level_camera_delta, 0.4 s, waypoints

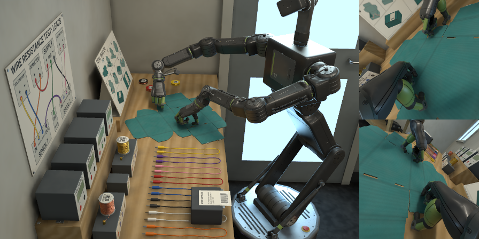R -94 1051 1828, 0 100 -10, 7 -10 -99, 30, tips 15 15 107, 16 78 107, 6 44 74, -10 40 66, -21 39 60. L 37 1052 1649, 0 100 -1, 99 0 -12, 29, tips 16 -16 107, 16 -77 107, 6 -44 74, -10 -40 66, -21 -39 60. Base. Camera 1051, 0 53 85, 100 0 0

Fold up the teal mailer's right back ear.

R501488492500500500498t501502499i500500500m500500500r500500499l501500500 L502516500500499499503t505501500i499496503m500500500r500500500l500500500 B500500500
